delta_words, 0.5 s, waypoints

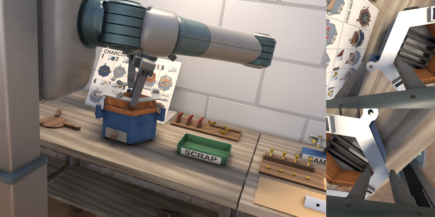R -66 402 1135, -24 97 -2, 13 1 -99, 45. L -97 403 1357, 0 100 -1, 13 -1 -99, 72. Base. Camera 589, 4 35 94, 99 -11 0

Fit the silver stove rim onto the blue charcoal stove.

R left 2 down 16 away 2 tipaway 0 close 10 L left 3 down 14 away 1 tipaway 1 close 10 B500500500
